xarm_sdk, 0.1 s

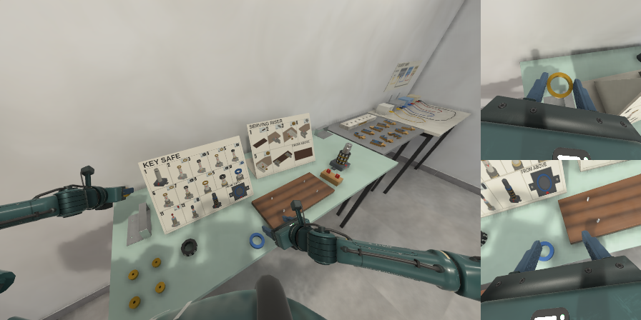R 448 -64 875, 61 42 -67, 57 -82 2, 78. L 464 528 932, 74 20 -64, 25 -97 0, 49. Base. Camera 114 13 1404, 79 12 -60, 15 -99 0
right.set_servo_cartesian([447.7, -63.8, 875.3, 178.6, -47.8, 35.9])
right.set_gripper_position(606)
left.set_servo_cartesian([464.0, 528.0, 932.2, -179.7, -49.9, 14.5])
left.set_gripper_position(376)
base.move(0.0, 0.0, 0.0)

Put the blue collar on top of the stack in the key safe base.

right.set_servo_cartesian([429.6, -24.5, 850.8, 178.7, -47.3, 39.3])
left.set_servo_cartesian([462.2, 527.4, 921.6, -179.5, -49.7, 18.8])
left.set_gripper_position(300)
